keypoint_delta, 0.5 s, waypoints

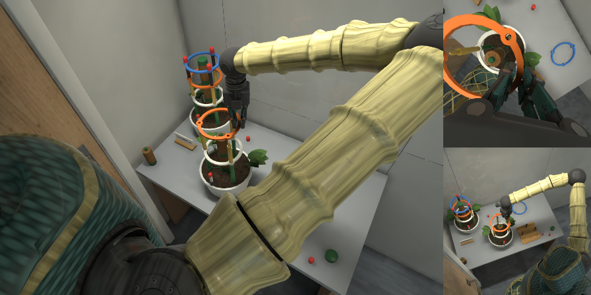R -6 664 668, 1 100 0, 100 -1 -9, 16. Base. Camera 1051, -8 77 64, 100 10 0

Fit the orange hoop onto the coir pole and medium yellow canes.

R499513499515499499483500502 B500500500
